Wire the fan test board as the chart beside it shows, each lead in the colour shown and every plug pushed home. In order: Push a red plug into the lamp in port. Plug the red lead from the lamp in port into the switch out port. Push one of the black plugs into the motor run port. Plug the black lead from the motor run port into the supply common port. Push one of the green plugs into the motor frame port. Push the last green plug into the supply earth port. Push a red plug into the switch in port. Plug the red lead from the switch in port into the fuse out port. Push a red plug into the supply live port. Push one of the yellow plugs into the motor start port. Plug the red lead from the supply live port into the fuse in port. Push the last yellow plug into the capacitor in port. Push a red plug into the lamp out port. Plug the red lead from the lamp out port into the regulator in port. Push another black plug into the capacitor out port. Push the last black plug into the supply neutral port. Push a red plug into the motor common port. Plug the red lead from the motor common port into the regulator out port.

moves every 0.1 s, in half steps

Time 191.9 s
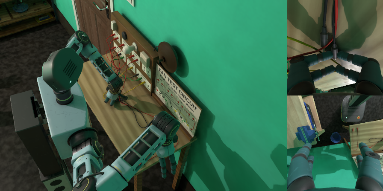C551 R524737368500600500460500592112t519434631i519566631m481566631r481434631e469698317 L460845523484595526456517412008t519512609i519488609m481493609r481507609e419749546

Lm500505500r500495500
Lm500505500r500495500
Lm500506499r500494499
Li500501499m500502498r500498498
Lt500497499i500504498m500504496r500495496
Lt500497498m500505495r500495495
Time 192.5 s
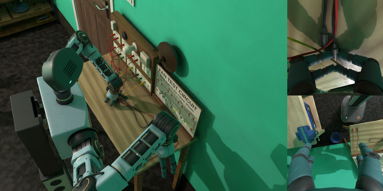C551 R524737368500600500460500592112t519434631i519566631m481566631r481434631e469698317 L460845523484595526456517412007t519511609i519488609m481494611r481506611e419749546

Lm500505496
hold
hold
hold
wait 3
L499500496
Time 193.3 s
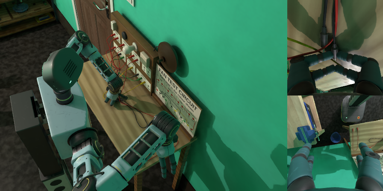C551 R524737368500600500460500592112t519434631i519566631m481566631r481434631e469698317 L460846523484595526456517412005t519510609i519489609m481494610r481506610e419749546

L499500492500498500500i500504498m500505496
L499498484500496500500r500495496
L500498476500492500500t500498499
L498498468500488500500
L496498458500480500500
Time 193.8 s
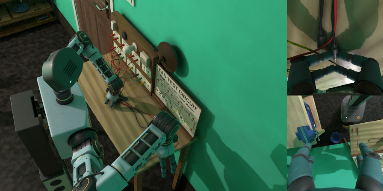C551 R524737368500600500460500592112t519434631i519566631m481566631r481434631e469698317 L460845520483595525460517410005t519510609i519489609m481494610r481506610e420750546

L495498450500470500500m500506496
L492498445500462500500
L491498441500458500500e531514490
L489498439500456500500r500494496e529512491
L488498437500454500500
